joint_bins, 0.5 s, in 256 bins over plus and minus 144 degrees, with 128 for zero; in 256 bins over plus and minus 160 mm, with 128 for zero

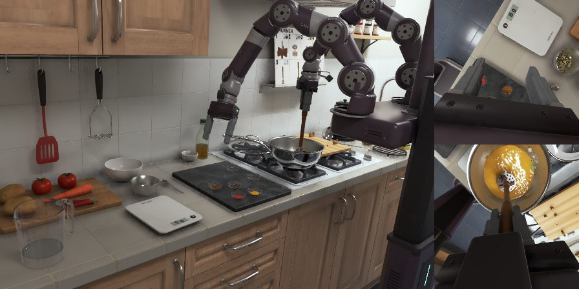R joints -20 17 31 93 1 38 -42, 424 -55 296, 0 1 -100, 88 -47 0, 23. L joints 27 35 25 91 -47 37 -53, 388 464 238, -17 41 -89, 92 39 0, 70. Torso joints 972. Base. Camera -586 1306 603, 72 -63 -29, -64 -77 6

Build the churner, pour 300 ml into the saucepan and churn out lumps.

130 131 127 124 128 130 159 1 128 128 128 128 128 128 128 190 128 128 128 128
